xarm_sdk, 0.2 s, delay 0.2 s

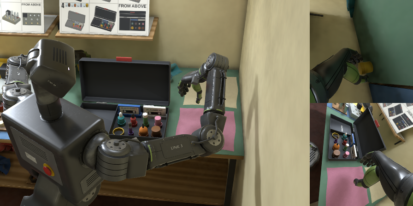R 558 -143 1018, 1 0 -100, 9 100 0, 59, tips 15 10 124, 21 84 125, 4 84 125, -12 85 122, -28 87 109. L 636 596 856, 46 48 -74, -72 69 0, 55, tips 15 -12 124, 21 -82 125, 4 -82 125, -13 -82 122, -27 -85 109. Base. Camera -446 -770 1953, 60 49 -63, 60 -80 -4
right.set_servo_cartesian([557.9, -142.6, 1017.6, 179.9, 0.4, 174.7])
right.set_gripper_position(523)
right.move_thumb(14.8, 9.8, 124.0)
right.move_index(20.9, 83.8, 124.9)
right.move_middle(4.0, 84.0, 125.1)
right.move_ring(-12.5, 84.7, 121.8)
right.move_little(-27.7, 86.7, 109.0)
left.set_servo_cartesian([636.0, 595.7, 855.9, -179.9, 41.9, -133.5])
left.set_gripper_position(487)
left.move_thumb(14.7, -11.8, 124.2)
left.move_index(21.1, -81.9, 125.5)
left.move_middle(4.1, -81.7, 124.9)
left.move_ring(-12.9, -82.2, 121.7)
left.move_little(-27.4, -84.6, 109.4)
base.move(0.0, 0.0, 0.0)

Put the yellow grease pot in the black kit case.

right.set_servo_cartesian([558.0, -142.7, 1017.4, 179.9, 0.3, 174.7])
right.set_gripper_position(524)
right.move_thumb(14.8, 9.6, 123.9)
right.move_index(20.9, 84.0, 124.9)
right.move_middle(4.1, 84.2, 125.1)
right.move_ring(-12.4, 84.3, 121.8)
right.move_little(-27.6, 86.6, 109.1)
left.set_servo_cartesian([639.6, 599.5, 854.1, -180.0, 42.0, -133.5])
left.set_gripper_position(490)
left.move_thumb(14.8, -11.6, 124.2)
left.move_index(21.1, -81.8, 125.5)
left.move_middle(4.1, -81.9, 124.9)
left.move_ring(-12.9, -81.9, 121.7)
left.move_little(-27.3, -84.3, 109.4)
